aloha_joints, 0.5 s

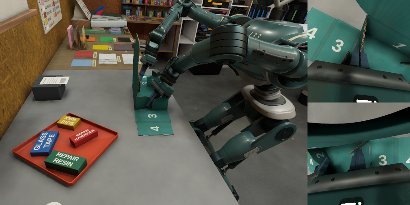R joints 110 29 -124 97 92 -41 62, 544 -80 66, 36 27 -89, 16 -96 -23, 0. L joints 104 17 -124 106 60 -71 118, 505 90 23, 54 19 -82, 32 -95 -1, 2. Torso joints 255. Base. Camera 575 746 460, -11 -83 -54, -99 8 9
[1.821, 0.290, -2.164, 1.851, 1.051, -1.238, 2.066, 0.02, 1.927, 0.500, -2.164, 1.698, 1.599, -0.721, 1.084, 0.00, 0.255, 0.000, 0.000, 0.000]

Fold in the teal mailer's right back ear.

[1.793, 0.304, -2.184, 1.857, 0.982, -1.203, 2.109, 0.00, 1.882, 0.856, -2.084, 1.579, 1.982, -0.934, 0.446, 0.01, 0.256, 0.000, 0.000, 0.000]
